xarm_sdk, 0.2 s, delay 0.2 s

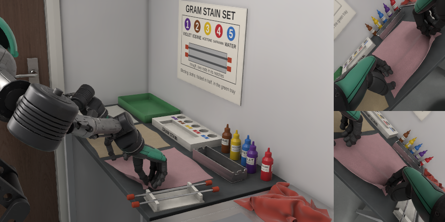R 430 -226 865, 1 1 -100, 97 26 1, 0, tips 17 48 120, 20 59 126, 4 54 124, -12 51 122, -27 53 109. L 420 -38 870, 1 1 -100, -97 22 -1, 21, tips 15 -29 124, 21 -64 125, 4 -65 125, -12 -66 122, -27 -67 110. Base. Camera -12 -1218 1422, 43 85 -31, 90 -45 1
right.set_servo_cartesian([430.3, -225.6, 865.2, 179.5, -0.3, 105.1])
right.set_gripper_position(0)
right.move_thumb(16.9, 47.5, 120.4)
right.move_index(20.1, 59.5, 125.8)
right.move_middle(4.4, 54.4, 124.2)
right.move_ring(-12.2, 51.5, 121.9)
right.move_little(-27.3, 53.3, 109.2)
left.set_servo_cartesian([420.2, -37.6, 870.4, -179.6, 0.4, -102.9])
left.set_gripper_position(188)
left.move_thumb(14.8, -28.6, 124.1)
left.move_index(21.0, -64.5, 125.4)
left.move_middle(4.0, -65.2, 124.9)
left.move_ring(-12.3, -65.7, 121.7)
left.move_little(-27.4, -67.2, 109.7)
base.move(0.0, 0.0, 0.0)

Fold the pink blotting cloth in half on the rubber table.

right.set_servo_cartesian([430.8, -226.8, 863.6, 179.7, -0.2, 104.9])
right.move_thumb(19.6, 69.5, 108.4)
right.move_index(19.9, 38.9, 117.5)
right.move_middle(4.8, 47.9, 121.2)
right.move_ring(-12.2, 52.2, 121.9)
right.move_little(-27.2, 53.2, 109.3)
left.set_servo_cartesian([417.6, -38.0, 870.1, -179.7, 0.4, -102.9])
left.set_gripper_position(335)
left.move_thumb(14.8, -18.6, 124.2)
left.move_index(20.8, -74.9, 125.7)
left.move_middle(3.7, -75.4, 125.1)
left.move_ring(-12.3, -75.6, 121.7)
left.move_little(-27.5, -77.8, 108.7)
base.move(0.1, -0.1, 0.0)
